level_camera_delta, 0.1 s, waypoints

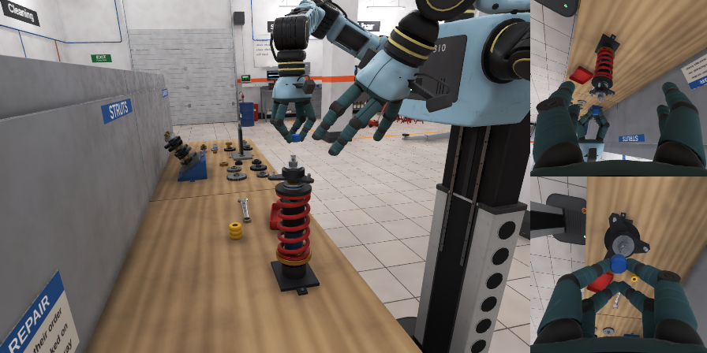R 59 134 709, 0 100 0, -92 0 -38, 13, tips 18 -14 129, 19 15 130, -19 4 130, -19 -4 130. L 140 94 496, -36 85 39, -73 0 -68, 112, tips 19 66 131, 19 -66 131, -19 -66 131, -19 66 131. Base. Camera 1264, -1 31 95, 100 3 0

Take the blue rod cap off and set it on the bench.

R530500540500500499487t500532479i500454460m500458456r500542456 L500500501500500500500 B500500500
